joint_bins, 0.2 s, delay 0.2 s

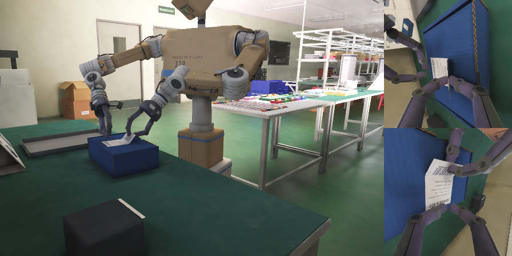R joints 69 26 -74 73 -47 -2 56, 542 -66 920, 32 63 -71, 22 68 70, 3, tips 0 -10 146, 0 10 146. L joints 59 9 -77 94 -48 -61 108, 473 -23 906, 63 -32 -71, -63 32 -71, 0, tips 0 7 144, 0 -5 144. Torso joints 532. Base. Camera 1168 697 1159, -82 -53 -23, -55 84 1

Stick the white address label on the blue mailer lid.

123 130 127 125 132 131 121 7 128 128 128 128 128 128 128 128 128 128 128 128 128 0 128 128 128 128 128 128 128 128 128 128
